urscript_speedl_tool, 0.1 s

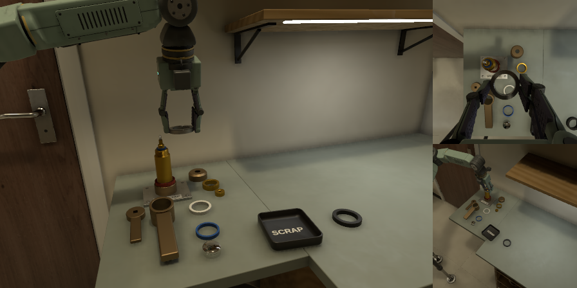R -87 141 596, -7 96 25, 96 0 27, 56. Camera 339, -1 31 95, 100 4 0

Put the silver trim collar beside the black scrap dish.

speedl(in_tool([-0.183, 0.147, 0.162, -0.04, -0.19, -0.01]), a=5)
rq_move(149)
